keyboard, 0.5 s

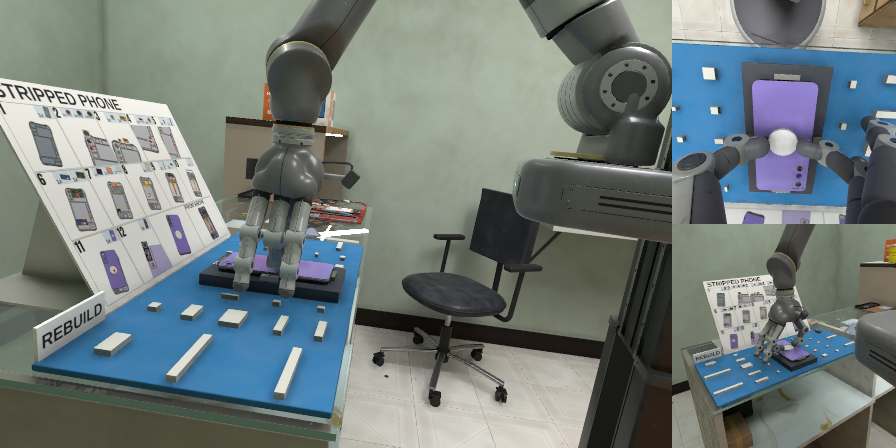R -62 198 618, 0 100 1, -12 0 -99, 31, tips 0 -29 157, 30 105 171, 0 25 159, -30 105 170. Base. Camera 240, 2 21 98, 100 -10 0

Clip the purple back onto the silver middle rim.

> r1 z6 thumb 0 -4 -1 index 0 11 -7 middle 0 7 1 ring 0 11 -7
